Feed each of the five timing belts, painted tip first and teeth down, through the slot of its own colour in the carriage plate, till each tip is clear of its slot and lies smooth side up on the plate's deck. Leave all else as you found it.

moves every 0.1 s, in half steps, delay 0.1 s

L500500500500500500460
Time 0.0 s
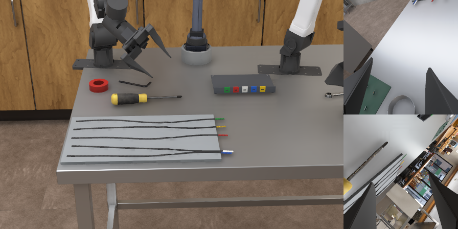C529 R492665629572543445567436538075 L606663596437536431463565567075

L495502503500502500460
L486504509501504497460
L462510522502514492474
L428516540504528488500
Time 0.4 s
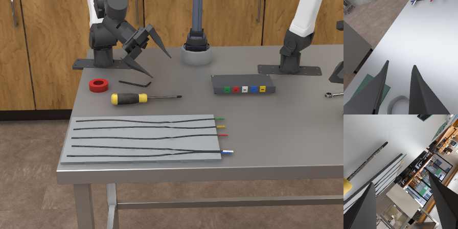C529 R492665629572543445567436538075 L604664597436538433467565568025

L400516556505544482500
L389512565507554477500
L386506567509560473500
L384506571511562472500
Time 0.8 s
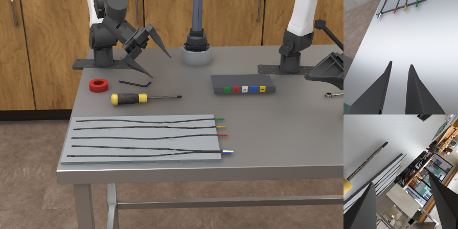C529 R492665629572543445567436538075 L585666607424549457499564577025

L385508572509562473500
L393514570507558474500
L406516561505548478500
L425518550504532483500
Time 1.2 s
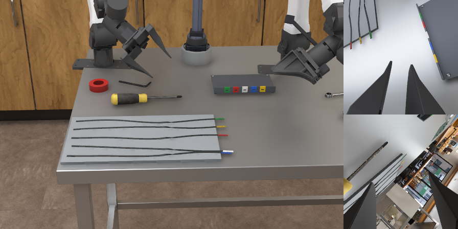C529 R492665629572543445567436538075 L564668619423563489537558573025

L450514534504518491500
L474508519
L488504507
hold
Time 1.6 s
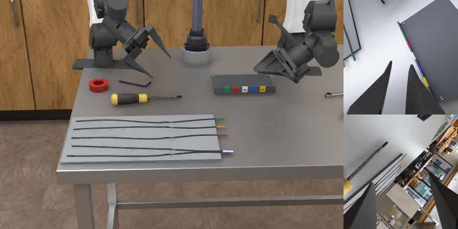C529 R492665629572543445567436538075 L557669623425566496545555570025

hold
hold
L498502497498502497500
L493504488495506496500
L486506481486516490500
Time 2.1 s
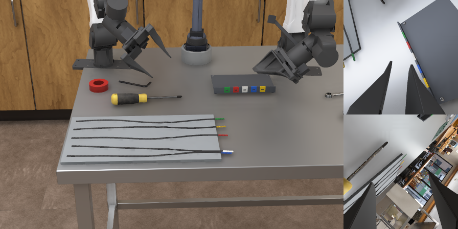C529 R492665629572543445567436538075 L557670623426567496546555570025

L480508475478528481500
L477508474469538473500
L478510476464544468500
L479510478462548465500
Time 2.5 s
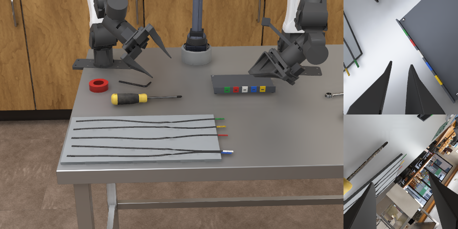C529 R492665629572543445567436538075 L553671619434575499564557551025

L480510475462550465500
L480508475460550466500
L481508477460548466500
L481508477460548466500
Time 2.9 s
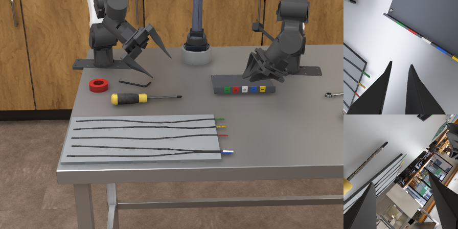C529 R492665629572543445567436538075 L549673615452587496587548513025

L481508477462548465500
L480506475462548465500
L480506475462548465500
L480506475460550466500
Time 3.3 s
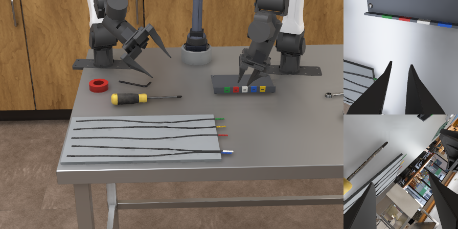C529 R492665629572543445567436538075 L546674611470594486593526476025

L480506475460550466500
L481508477462550465500
L483512477462548465500
L483512477462548465500
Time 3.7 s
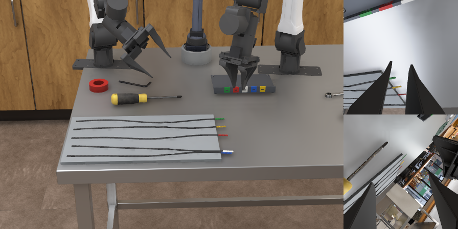C529 R492665629572543445567436538075 L543676607484594470583496444025

L482510476462550465500
L482510476463548464500
L484512475463550464500
L485512476462550465500
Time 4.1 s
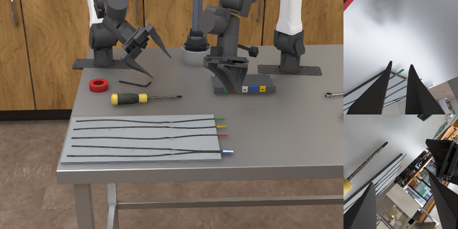C529 R492665629572543445567436538075 L539677602492586450558463427025

L486512478462548465500
L484512479462548465500
L485512476462548465500
L487512475464546466500
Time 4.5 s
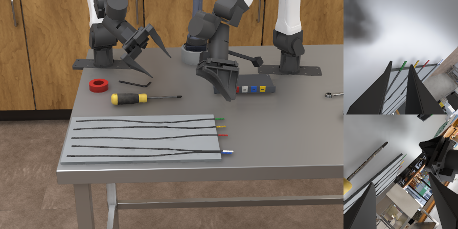C529 R492665629572543445567436538075 L536679598491573433522436427025

L487512472464544466500
L488516470471536473500
L491518470479526482500
L490510476489516490500
